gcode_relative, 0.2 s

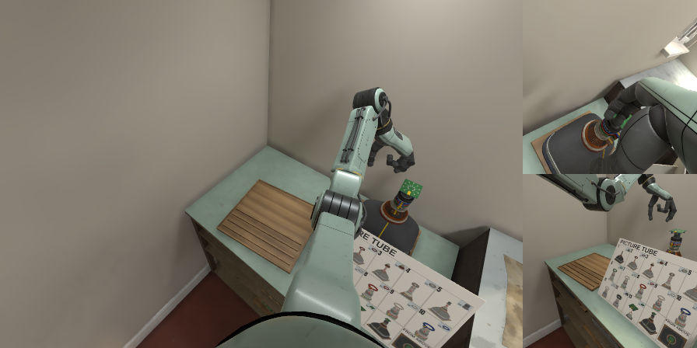R 809 -101 341, 0 0 -100, 19 -98 0, 65, tips 19 14 149, 31 98 150, 8 98 150, -13 49 79. Base. Camera 103 35 902, 62 30 -72, 43 -90 0

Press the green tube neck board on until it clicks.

M2
